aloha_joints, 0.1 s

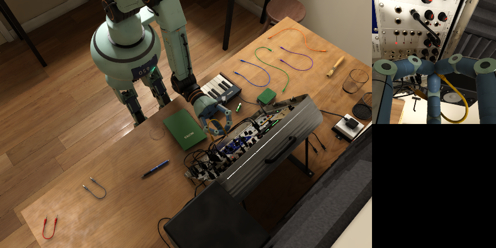R joints 3 39 123 4 -76 14, 629 -53 273, 99 -12 -4, 1 -26 97, 3, tips 0 -8 135, 10 4 133, -10 5 133. Torso joints 292. Base. Camera 891 -425 1099, -39 31 -87, 66 75 -3
[0.052, 0.677, 2.142, 0.075, -1.325, 0.246, 0.02, 0.000, -0.008, 0.135, 0.010, 0.004, 0.133, -0.010, 0.005, 0.133, 0.292, 0.000, 0.000, 0.000]

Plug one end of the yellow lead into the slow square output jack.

[0.051, 0.689, 2.123, 0.076, -1.319, 0.246, 0.00, 0.000, -0.006, 0.135, 0.002, 0.001, 0.128, -0.001, 0.003, 0.127, 0.292, 0.000, 0.000, 0.000]
